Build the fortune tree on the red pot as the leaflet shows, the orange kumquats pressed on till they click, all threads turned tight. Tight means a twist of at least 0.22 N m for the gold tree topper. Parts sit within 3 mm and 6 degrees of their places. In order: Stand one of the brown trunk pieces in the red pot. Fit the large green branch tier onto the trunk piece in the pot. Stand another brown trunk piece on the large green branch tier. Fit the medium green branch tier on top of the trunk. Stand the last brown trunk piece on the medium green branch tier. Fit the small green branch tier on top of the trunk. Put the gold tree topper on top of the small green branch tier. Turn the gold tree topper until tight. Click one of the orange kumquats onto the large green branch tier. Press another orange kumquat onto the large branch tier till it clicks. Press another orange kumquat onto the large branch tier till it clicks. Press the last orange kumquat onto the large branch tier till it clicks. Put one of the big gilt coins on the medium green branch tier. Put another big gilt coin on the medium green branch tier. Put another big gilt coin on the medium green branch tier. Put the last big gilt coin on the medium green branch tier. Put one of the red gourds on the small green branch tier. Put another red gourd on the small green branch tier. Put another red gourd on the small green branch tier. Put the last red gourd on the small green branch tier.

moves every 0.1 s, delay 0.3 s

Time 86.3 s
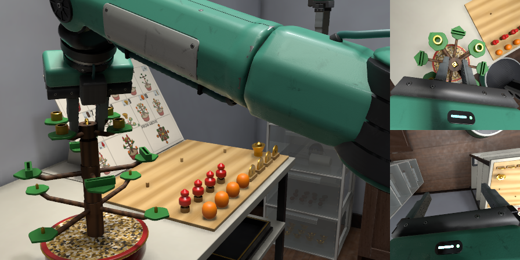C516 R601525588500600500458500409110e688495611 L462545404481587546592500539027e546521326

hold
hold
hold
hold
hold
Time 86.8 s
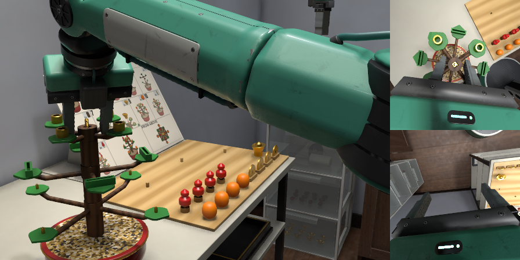C516 R601525588500600500458500409110e688495611 L462546404481587546592500539044e546521326

L502492503500501500500
L503485507499502500500
L504481510499502500500
L506481512498503499500
L509479517498504499500e487492512
L511477524497505499500e486489514
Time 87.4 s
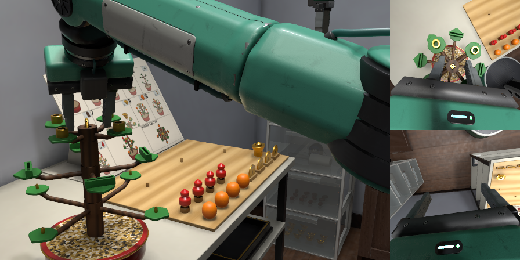C516 R601525588500600500458500409110e688495610 L463543405481587546593500538044e545520327

L517480534496506499500e482490518
L523485541496508499500e480493521
L527495545496508499500e481496520
L528505545496508499500
L529513544496508499500
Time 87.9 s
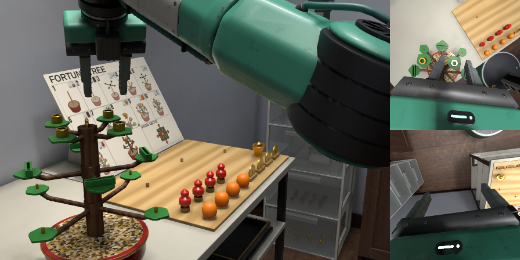C516 R601525588500600500458500409110e688496610 L469532419487590543596500529044e538516333

L528519542495508499500
L528521542495508499500
L528522541496507499500e483500525
L529522540496507500500
L529520540496508500500
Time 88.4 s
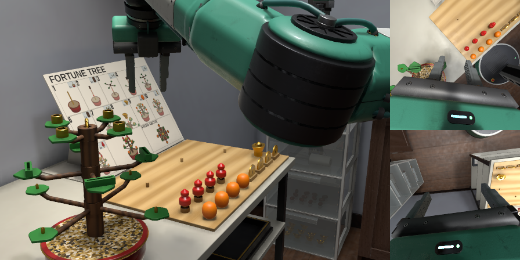C516 R601525588500600500458500409110e688495611 L483538443495593536599500514044e529516344

L529519541496508500500
L528519542496507500500
L528519541496507500500
L528520541496507500506e484501541
L529520540496508500500
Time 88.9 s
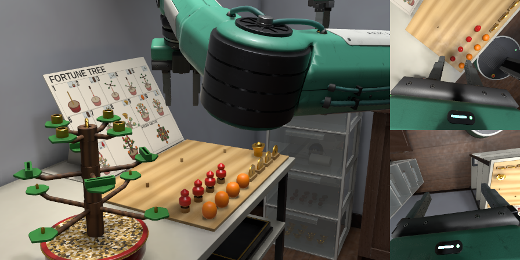C516 R601525588500600500458500409110e688495610 L498549465500596529600500501044e519517359

L528520540496508500500
L528520540496507500500
L528520541496507501500
L528520540496507501500
L528520540496507501500
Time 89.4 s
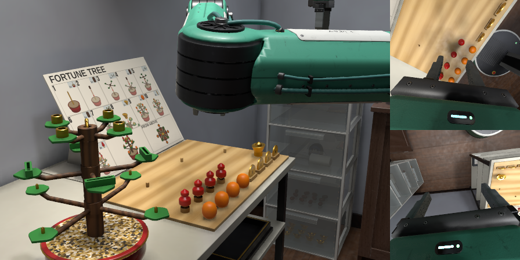C516 R601525588500600500458500409110e688495611 L512560487503598520599499487050e511518382

L528520540496507501500e500505553
L528520540497508501500e503504553
L527520540497508502500
L527520539496507502500
L527519538496507501500
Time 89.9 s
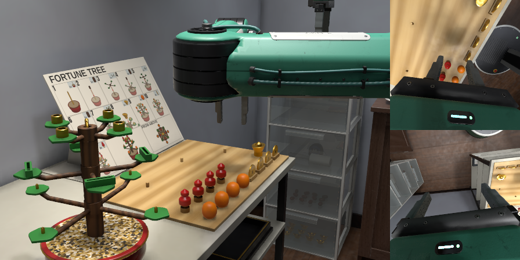C516 R601525588500600500458500409110e688495611 L527572510504599511597499474050e509521409

L525517537497507501500
L522516533498506502500
L520514528498505502500
L517511522498504501500
L513509518498504501500
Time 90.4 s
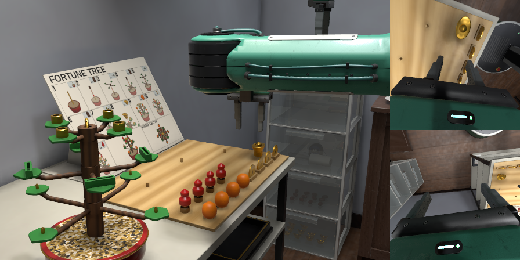C516 R601525588500600500458500409110e688495610 L541582531502600504592499461050e514524437

L509506513
L507504509500502501500
L504501504
hold
hold
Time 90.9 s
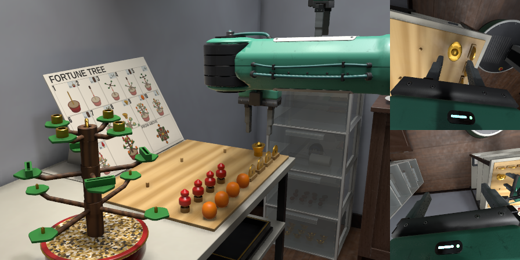C516 R601525588500600500458500409110e688495610 L548588542501600500589499455050e521526452

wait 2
L500499498
L500500497
hold
L500499498
hold
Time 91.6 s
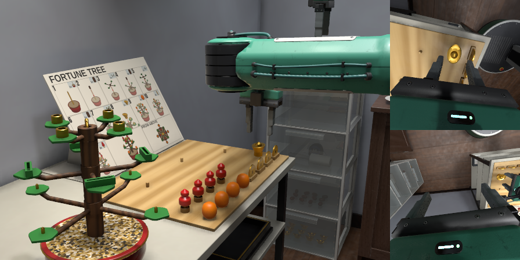C516 R601525588500600500458500409110e688495610 L548588542500600500589500455050e522527453

hold
L500509500500501500500
L499519501500502500500
L500523501
L501520500500501500500
L501516499
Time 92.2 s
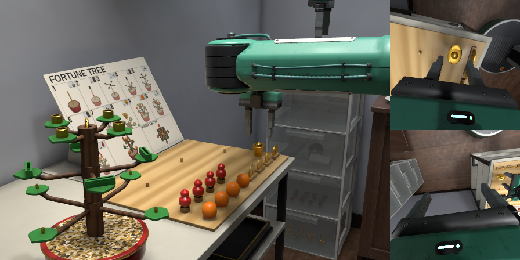C516 R601525588500600500458500409110e688495610 L548591542500600500589500454050e521527453

L500511499
L500505499
hold
hold
hold
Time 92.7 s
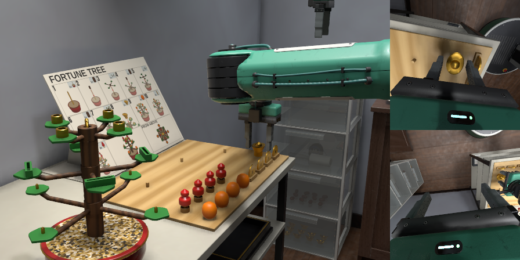C516 R601525588500600500458500409110e688495610 L548600543500600500588500453050e523533454

L500499499500500500460
L500499499500500500460
L501499499500500500461
hold
hold
hold
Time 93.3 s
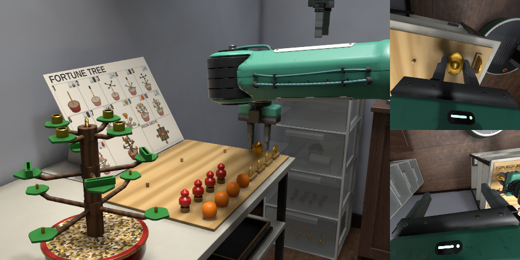C516 R601525588500600500458500409110e688495610 L548600543500600500588500453034e523533454

L500490499
L499481498501499500500
L495474492501494500500
L490473486500489500500
L485474481500485500500
L482478479500482500500
L482482477499480500500
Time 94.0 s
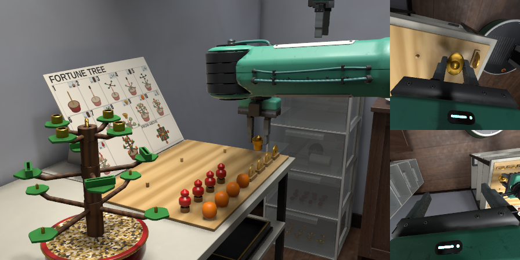C516 R601525588500600500458500409110e688495610 L547594542500600500590500456033e521530453

L483483477499480500500
L483483476500480500500
L484485476500481500500
L484485476500481500500
L484485476500480500500
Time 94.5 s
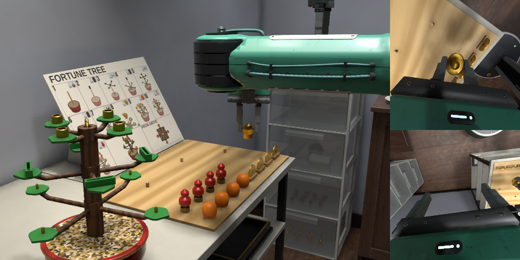C516 R601525588500600500458500409110e688495610 L539584533500600500599500483033e516524441

L485486475500480500500
L486487475500480500500
L486487475500481500500
L486486475500481500500
L486486475500480500500
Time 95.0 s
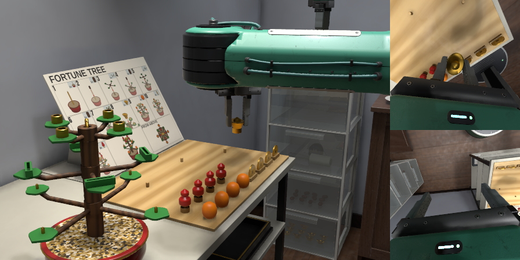C516 R601525588500600500458500409110e688495610 L529576519500600500597500523033e511520428

L486487475500480500500
L487487474500480500500
L486486474500481500500
L486486475499481500500
L486487476499480500500
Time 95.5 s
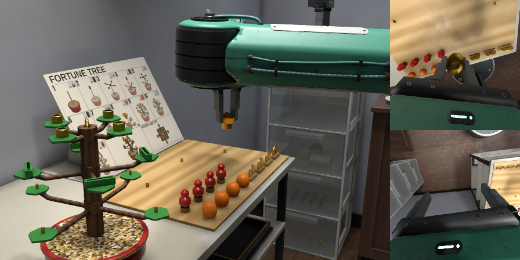C516 R601525588500600500458500409110e688495610 L522569508500600500584500554033e509517414

L486487475500480500500
L485486475500480500500e502490476
L485485475500481500500e502492478
L485486476500481500500e502495480
L485487476500480500500e503493479
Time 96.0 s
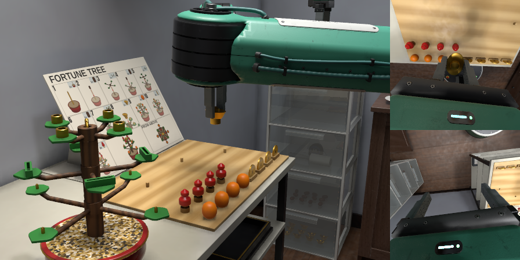C516 R601525588500600500458500409110e688495610 L514562493500600500556500583033e509514401

L485487475500480500500e504493478
L486486475500480500500
L486486475500481500500
L485487475500481500500
L485487475500480500500
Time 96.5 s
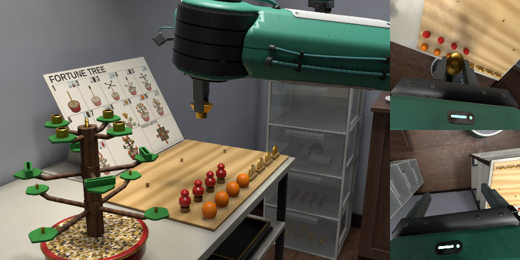C516 R601525588500600500458500409110e688496610 L506555481501600500523500597033e510509388

L486487475500480500500
L486486476500481500500
L486486476500481500500
L486487475499480500500
L486487475499480500500
